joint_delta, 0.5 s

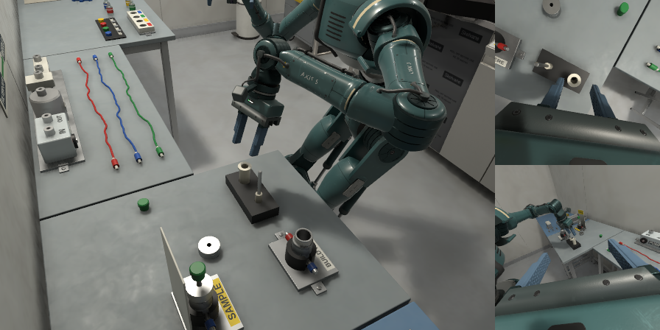R joints 33 24 -1 120 -80 83 -30, 403 -92 307, 11 98 -17, 99 -10 4, 110. L joints 65 79 -62 128 70 -93 -98, 390 359 132, 26 18 -95, 58 -81 0, 50. Torso joints 399. Base. Camera 453 1041 650, -8 -76 -65, -100 8 2

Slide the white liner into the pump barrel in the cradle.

L469507485500471534508500 B500500500
